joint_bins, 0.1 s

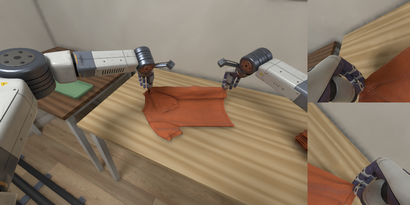R joints 83 43 -76 72 -120 66 -142, 732 -302 118, 3 0 -100, 99 -10 3, 0, tips 17 47 121, 21 60 127, 4 54 125, -12 50 122, -28 52 109. L joints 101 22 -105 79 66 -65 70, 699 83 119, 3 0 -100, -100 -8 -3, 0, tips 19 -50 121, 22 -61 127, 5 -52 124, -12 -49 122, -28 -52 109. Torso joints 572. Base. Camera 134 8 512, 75 7 -66, 10 -100 0

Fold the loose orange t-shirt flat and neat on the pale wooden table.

127 124 127 120 127 124 127 0 128 128 128 128 128 128 128 128 128 128 128 128 128 128 128 128 126 124 122 129 133 127 0 128 128 128 128 128 128 128 128 128 128 128 128 128 128 128 127 128 128 128
